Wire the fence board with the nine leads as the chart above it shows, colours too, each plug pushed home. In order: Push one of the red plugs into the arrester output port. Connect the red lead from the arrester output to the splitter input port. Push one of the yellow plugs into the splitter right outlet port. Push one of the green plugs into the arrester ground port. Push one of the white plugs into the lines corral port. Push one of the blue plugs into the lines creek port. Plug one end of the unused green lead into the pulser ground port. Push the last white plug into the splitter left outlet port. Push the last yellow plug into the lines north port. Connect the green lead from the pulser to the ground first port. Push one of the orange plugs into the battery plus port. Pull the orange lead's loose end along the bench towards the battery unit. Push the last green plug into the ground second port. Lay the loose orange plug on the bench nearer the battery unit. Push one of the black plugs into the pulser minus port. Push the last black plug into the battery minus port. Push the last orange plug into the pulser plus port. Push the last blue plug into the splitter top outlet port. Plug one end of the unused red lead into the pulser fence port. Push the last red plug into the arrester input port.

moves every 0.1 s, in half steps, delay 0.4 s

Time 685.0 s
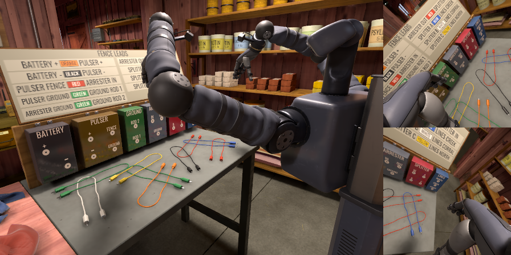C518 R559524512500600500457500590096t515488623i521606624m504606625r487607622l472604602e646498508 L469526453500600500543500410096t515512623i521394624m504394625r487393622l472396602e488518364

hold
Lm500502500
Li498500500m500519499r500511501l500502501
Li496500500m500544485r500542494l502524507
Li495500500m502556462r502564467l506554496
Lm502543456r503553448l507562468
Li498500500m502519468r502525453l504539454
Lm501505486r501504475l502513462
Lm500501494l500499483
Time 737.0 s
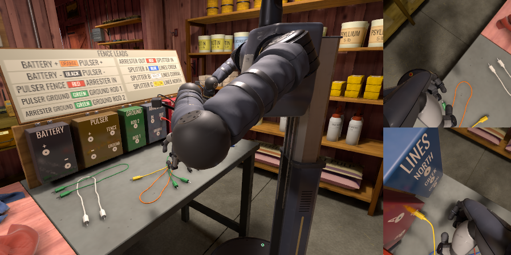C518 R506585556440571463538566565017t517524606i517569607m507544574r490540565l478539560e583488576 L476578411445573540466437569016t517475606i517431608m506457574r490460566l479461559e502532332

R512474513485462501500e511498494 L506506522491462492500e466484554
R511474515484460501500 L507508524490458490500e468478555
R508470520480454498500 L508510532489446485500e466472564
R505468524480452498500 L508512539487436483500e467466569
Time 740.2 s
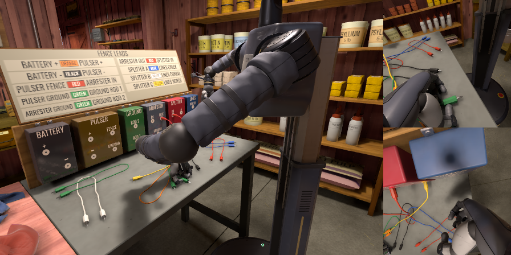C518 R516569562492549413489586550017t518524606i517569607m507544574r490540566l478539560e590482572 L491618439533591475440500420016t517475606i517431608m506457574r490460566l479461559e491548368

Li501505500
Li501505500
Lt500498500i500505500
Li500505500
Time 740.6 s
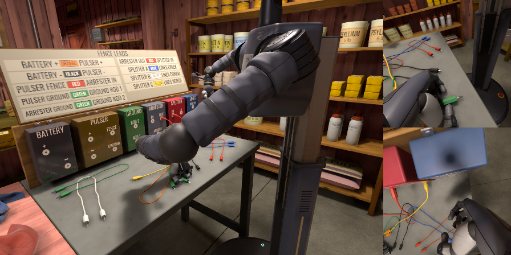C518 R516569562492549413489586550017t518524606i517569607m507544574r490540566l478539560e590482572 L491618439533591475440500420016t517475606i517431608m506457574r490460566l479461559e491548368

Lt500498500i500505500
Lt500497500i501505500
Lt500496500i501505500
Lt500501500i500501500
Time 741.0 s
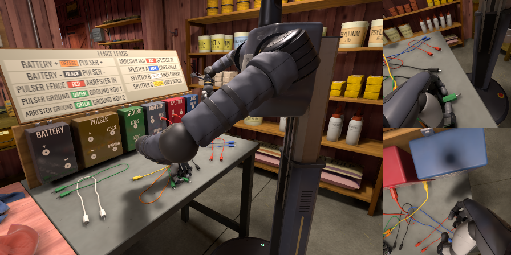C518 R516569562492549413489586549017t518524606i517569607m507544574r490540566l478539560e590482572 L491618439533591475440500420009t517470606i518437608m506457574r490460566l479461559e491548368

Lt501496498i501505497m500500499r500500499l500500499
Lt501491495i502509494m500500497r500500497l500500498
Lt501488494i502511493l501500497
Lt501493497i501506497m500500497r500500497
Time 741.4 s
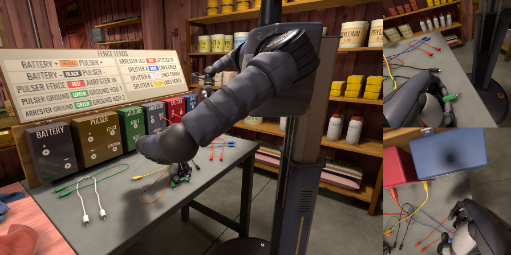C518 R516569562492549413489586550017t518524606i517569607m507544574r490540566l478539560e590482572 L491618439533591475440500420004t517468607i519442609m506457574r490460566l479461559e491548368

Lt500497498i500504498m500500497r500500497l501499497
Lm500500497
Lt500497498m500500497r500500497l500500498
Lm500500497r500500497l500500498
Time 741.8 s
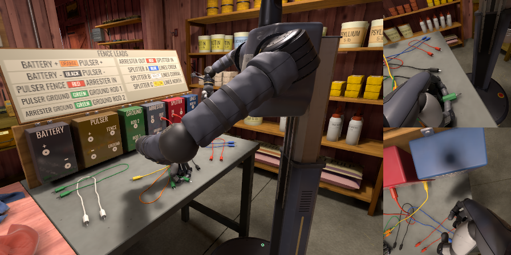C518 R516569562492549413489586549017t518524606i517569607m507544574r490540566l478539560e590482572 L491618439533591475440500420002t518467606i519443607m507457571r490460563l479461557e491548368

hold
Lm500500497r499499497l500499498
L500496500t500496497i501507496
L500486500498504500500t500494496i502509495m500499498l500499499
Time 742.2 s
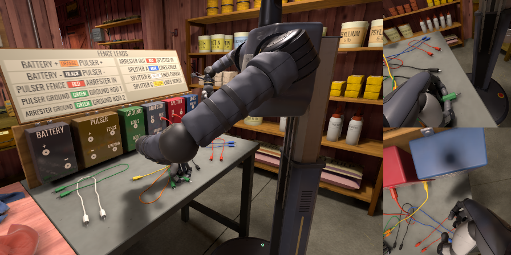C518 R516569562492549413489586550017t518524606i517569607m507544574r490540566l478539560e590482572 L491618439533591475440500420002t518466606i518442608m507457568r491460560l479460555e491548368

L498472500498512502500m500499498r500499499l500499499
L498456500497520504500t500492496i502511495
L494442499495530505500m500499499r500498499l500499499
L488436498495540505500
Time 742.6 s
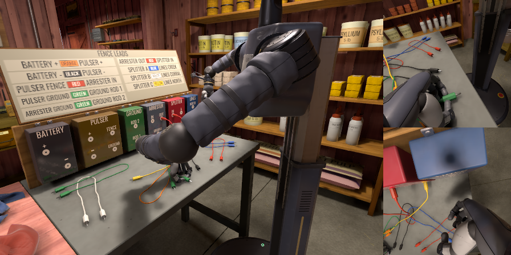C518 R516569562492549413489586550017t518524606i517569607m507544574r490540566l478539560e590482572 L491618439533591475440500420002t518466606i518442608m507457565r490459557l479460552e491548368

L482440498494548507500t501490495i502512494
L477452495494550509500t502489494i503513493
L473462494494550509500t501491495i502511494
L471470494494550509500t501492496i502510495
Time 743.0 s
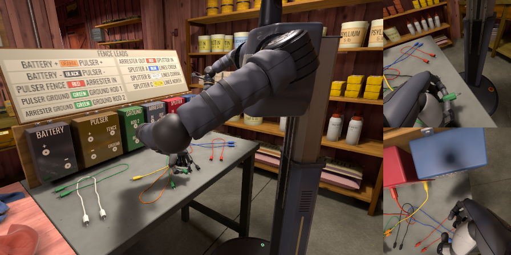C518 R516569562492549413489586550017t518524606i517569607m507544574r490540566l478539560e590482572 L489607438525591467426496433002t517466606i518443608m507455563r490458556l478458551e487542371

L471476492496552509500
L471480492498552510500
L469482491498550512500
L469486491499550512500
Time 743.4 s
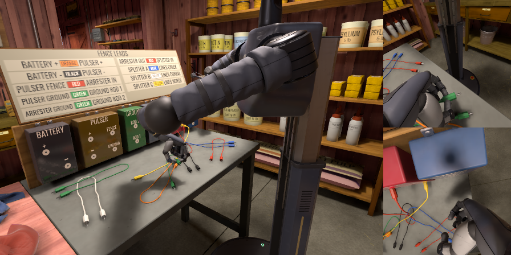C518 R516569562492549413489586549017t518524606i517569607m507544574r490540566l478539560e590482572 L483597437505590458407488465002t518466606i518443608m507455563r490457556l478458551e481534379

L471488492502550511500
L471490492502550511500
L471490492502550511500
L469490491504550511500
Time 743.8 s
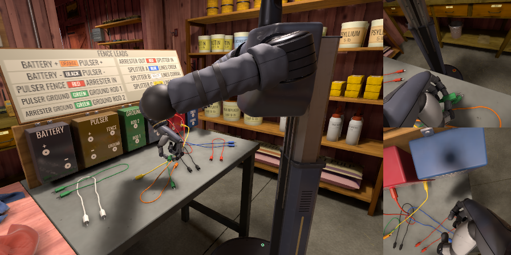C518 R516569562492549413489586549017t518524606i517569607m507544574r490540566l478539560e590482572 L475593435481589459402480503002t518466606i518443608m507455563r490457556l478458551e479527386

L470490489504550509500
L470490489506550509500
L470490489507552508500
L470490489507552508500
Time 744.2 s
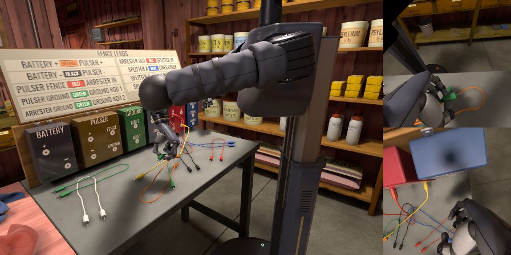C518 R516569562492549413489586549017t518524606i517569607m507544574r490540566l478539560e590482572 L468591434460587471412472538002t518466606i518443608m507455563r490457556l478458551e477522388

L470488489509550508500
L470488489509550506500
L470488489509550504500
L467486491509550504500
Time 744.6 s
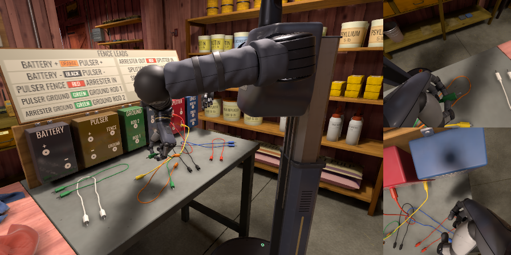C518 R516569562492549413489586549017t518524606i517569607m507544574r490540566l478539560e590482572 L461588433448585494435465568002t518466606i518443608m507455563r490457556l478458551e476516384

L467486491509548504500
L470486489510544502500
L475486491510540500500
L481490494508530502500
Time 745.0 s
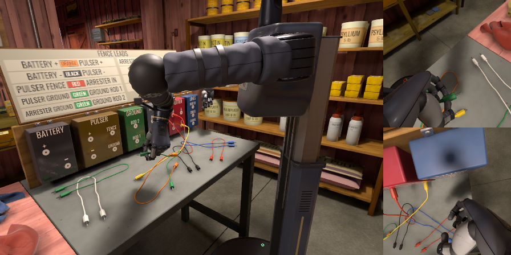C518 R516569562492549413489586549017t518524606i517569607m507544574r490540566l478539560e590482572 L454586432447582520466458584002t518466606i518443608m507455563r490457556l478458551e476510375

L487494495504520501500
L494496499502510500500
L498498500500504500500
hold
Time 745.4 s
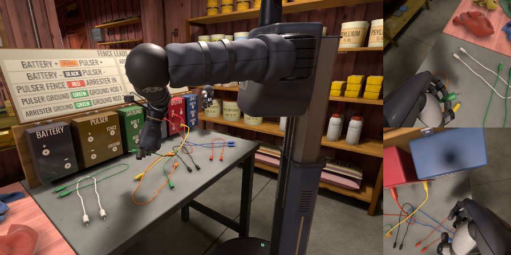C518 R516569562492549413489586549017t518524606i517569607m507544574r490540566l478539560e590482572 L448583431455579542494451587002t518466606i518443608m507455563r490457556l478458551e478505363

hold
B500500499
B500500492
B500500480
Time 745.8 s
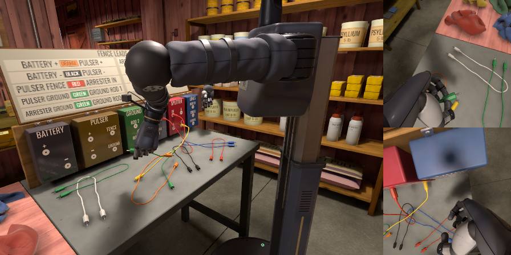C518 R516569562492549413489586549017t518524606i517569607m507544574r490540566l478539560e590482572 L447582431458579545501450587002t518466606i518443608m507455563r490457556l478458551e479504360

R502500502 B500500467
R504500503 L501498504 B500500455
R504500503 B500500446
B500500438
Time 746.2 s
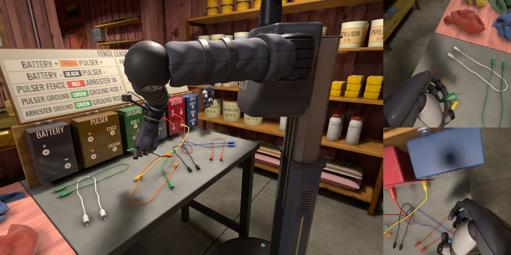C518 R518569563491549413490586550017t518524606i517569607m507544574r490540566l478539560e591482572 L447582433459579546502450587002t518466606i518443608m507455563r490457556l478458551e478504361

R502500500 L500500500 B500500431
B500500426
B500500424
B500500423
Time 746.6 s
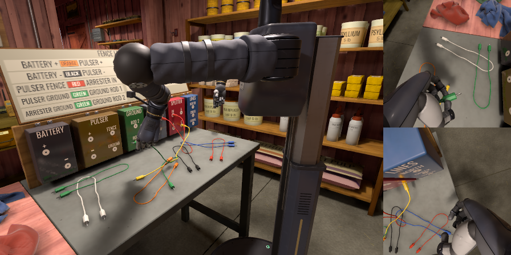C518 R533569569480549415496586551017t518524606i517569607m507544574r490540566l478539560e607482569 L447582449465579551512450586002t518466606i518443608m507455563r490457556l478458551e469504374

B500500424
B500500428
B500500434
B500500442
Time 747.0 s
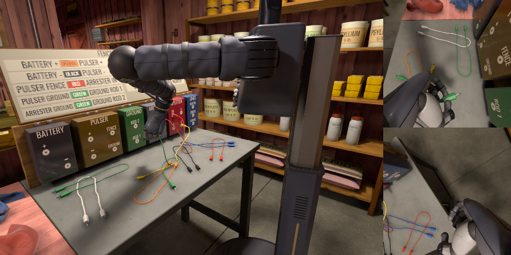C518 R565569576460549422509586550017t518524606i517569607m507544574r490540566l478539560e634482559 L452582480478579558533450580002t518466606i518443608m507455563r490457556l478458551e456504399

B500500451
B500500461
L498500498 B500500472
R496498499 B500500485
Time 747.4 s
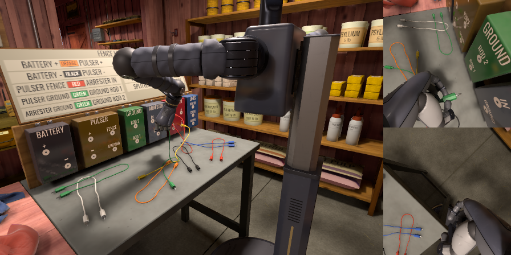C518 R594569575444549433519586547017t518524606i517569607m507544574r490540566l478539560e658482543 L463582505491579561549450572002t518466606i518443608m507455563r490457556l478458551e450504426

L496500497
R496500499
hold
hold
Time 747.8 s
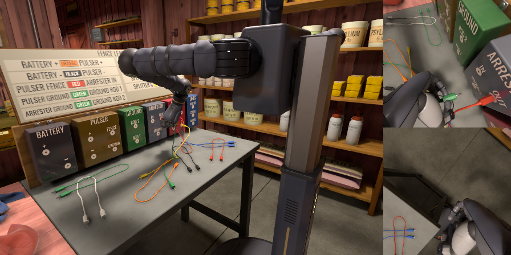C518 R608569572437549439524586545017t518524606i517569607m507544574r490540566l478539560e670482532 L470582517497579562557450566002t518466606i518443608m507455563r490457556l478458551e449504442

hold
L500518500
L500538500
L496560501
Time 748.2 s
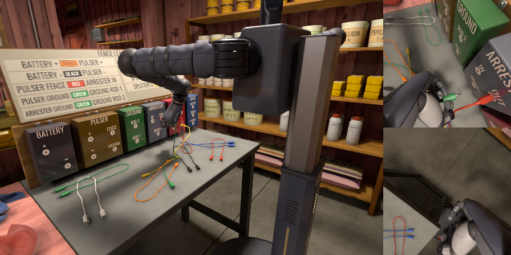C518 R608569572437549439524586545017t518524606i517569607m507544574r490540566l478539560e670482531 L470582517498579562557450566002t518466606i518443608m507455563r490457556l478458551e449504442

L490570508
L478566518500498500500
L468552526t501490495i503513493
L466532527t501487493i503514491
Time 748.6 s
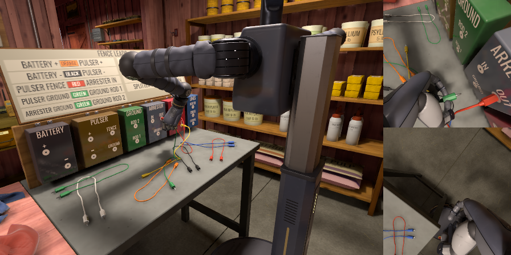C518 R608569572437549439524586545017t518524606i517569607m507544574r490540566l478539560e670482531 L470588517498579562557450566002t518466606i518443608m507455563r490457556l478458551e449506443

L473516523t502485492i504516490
L485506513t501486492i503515490
Lt501491496i502511494m500500499r500499499
L498498500t501492496i502510494
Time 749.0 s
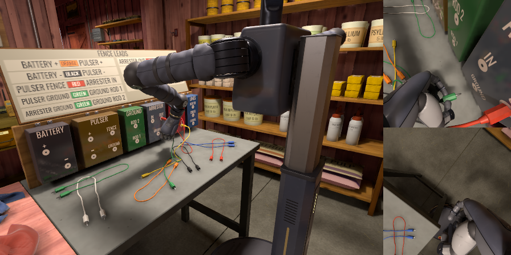C518 R608569572437549439524586545017t518524606i517569607m507544574r490540566l478539560e670482531 L464601521497579562556450566002t518466606i518443608m507455563r490457556l478458551e451515445

hold
hold
hold
L495500503500498498500
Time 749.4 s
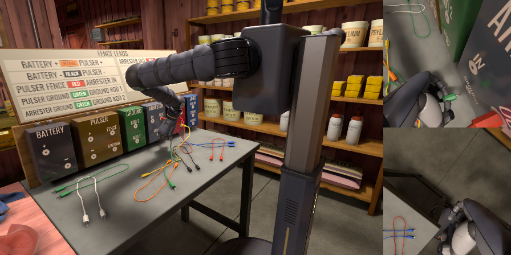C518 R608569572437549439524586545017t518524606i517569607m507544574r490540566l478539560e670482531 L462602524497579562556450566002t517466606i518443608m507455562r490457556l478458551e452516447

L492500507498494498500
L490500508497494495500
L488500510497494495500
L488500510
L488500510498498500500
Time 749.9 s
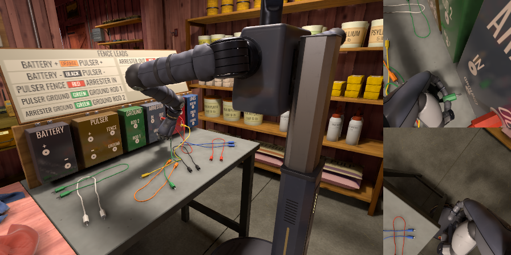C518 R608569572437549439524586545017t518524606i517569607m507544574r490540566l478539560e670482531 L461602524497579562556450566002t517466606i518443608m507455562r490456555l478458551e452516447

L490500508
L492500507
hold
L495498503t502490495i502511494m500500501r500501500
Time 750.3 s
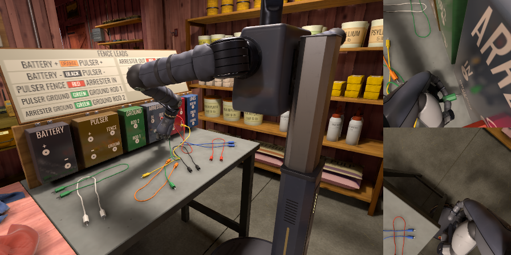C518 R608569572437549439524586545017t518524606i517569607m507544574r490540566l478539560e670482531 L459602526497580560551450570002t517466606i518443608m507455562r490456555l478458551e453517448

Lt503488494i503513493
Lt503486492i503515491
L498500502500498500500t503483490i504517489
L495500503502496500500t503481489i504519488
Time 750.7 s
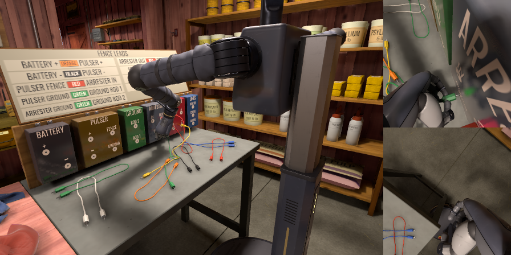C518 R608569572437549439524586545017t518524606i517569607m507544574r490540566l478539560e670482531 L457602527497580559551450570002t517466606i518443608m507455562r490456555l478458551e453517449

L492500507502494502500t503480488i504519487
L488498508501488504500
L487498512501482504500
L487498514500478502500
